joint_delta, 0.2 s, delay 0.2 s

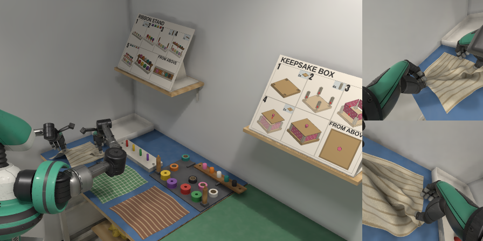R joints 97 37 -77 65 81 -56 -1, 734 -185 23, -1 1 -100, 88 47 0, 46, tips 15 17 124, 21 77 126, 4 78 125, -12 78 122, -27 79 109. L joints 106 16 -87 92 44 -89 104, 629 -38 80, 18 -17 -97, -90 -42 -9, 0, tips 15 -44 124, 21 -58 125, 4 -56 125, -13 -52 122, -27 -54 109. Torso joints 113. Base. Camera -1042 -759 1165, 88 7 -47, 8 -100 1

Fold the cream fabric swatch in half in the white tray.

R499499479494510520497501t500500500i500500500l500500500 L500499500497500501499501t505468483i499516493m500509496r500500500l500500500 B500500500
